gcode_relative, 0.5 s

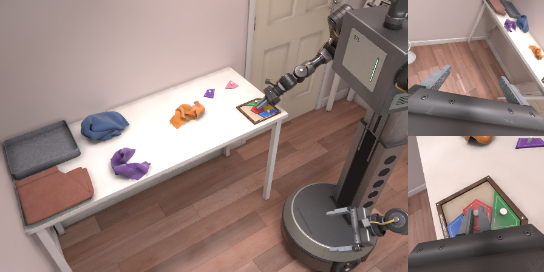R 349 -428 31, 75 -4 -66, -5 -100 0, 12. L 467 488 228, 67 -42 -61, -36 -90 23, 110. Base. Camera 1006 984 1255, -17 -71 -68, -97 26 -3

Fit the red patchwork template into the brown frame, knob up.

T1 G91 G1 X-4.6 Y1.0 Z-2.2 A0.0 B0.0 C0.0 S0.3
